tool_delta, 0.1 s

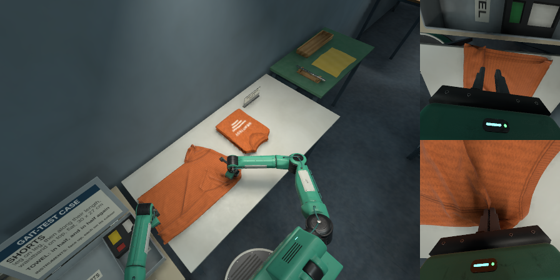R 92 1417 660, 2 100 0, 54 -1 84, 3. L -362 1291 335, -1 100 0, -62 -1 79, 24. Base. Camera 2240, -3 82 56, 100 4 0

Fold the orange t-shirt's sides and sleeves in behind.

R497507499500500500497 L500500500500500500500 B500500500
